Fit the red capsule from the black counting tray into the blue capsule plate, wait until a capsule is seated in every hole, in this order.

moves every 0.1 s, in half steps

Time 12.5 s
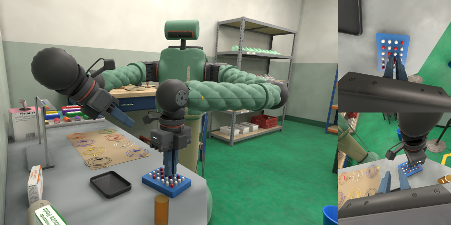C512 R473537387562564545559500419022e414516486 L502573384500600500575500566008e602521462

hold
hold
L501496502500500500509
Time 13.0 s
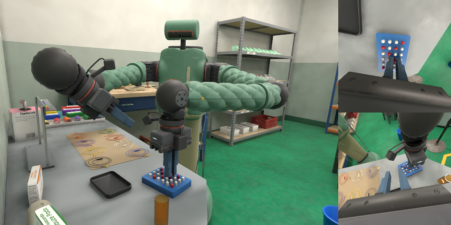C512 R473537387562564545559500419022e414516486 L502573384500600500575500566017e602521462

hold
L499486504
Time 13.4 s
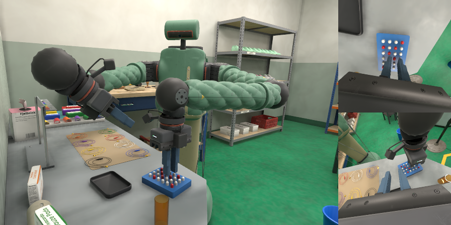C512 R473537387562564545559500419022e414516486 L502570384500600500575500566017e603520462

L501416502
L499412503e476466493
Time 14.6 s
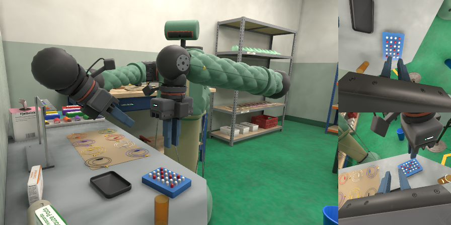C512 R473537387562564545559500419022e413515486 L502551384500600500575500566017e602510461

hold
hold
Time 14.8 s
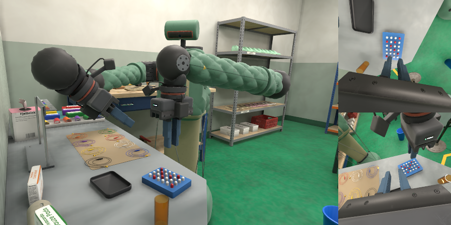C512 R473537387562564545559500419022e413515486 L502551384500600500575500566017e602510461

done
